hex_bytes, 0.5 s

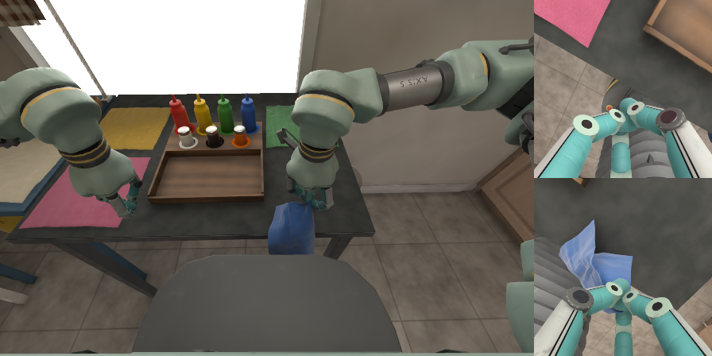R 88 402 284, 4 100 8, 99 -5 11, 10, tips 0 -1 146, -13 2 140, -21 13 145. L -295 398 253, -8 100 0, 48 4 88, 3, tips 0 5 147, -12 3 137, -8 -8 148. Base. Head 0 50. Camera 511, 0 77 64, 100 0 0

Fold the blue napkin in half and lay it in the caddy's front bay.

8248F38248358105D0EC1800800800800800800800800800800800800800800800FFF800800800800800800800800800800800800800800
